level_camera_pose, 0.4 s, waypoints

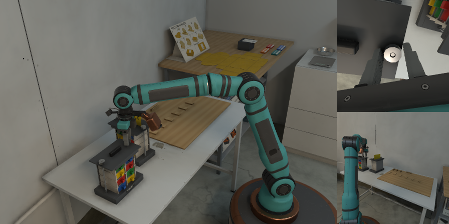R -209 833 1244, 0 100 0, 17 0 99, 33. Base. Camera 1045, -1 48 88, 100 2 0
R448708561500600500517500599033 B500500500

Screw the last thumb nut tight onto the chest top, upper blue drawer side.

R448708561500600500511500599033
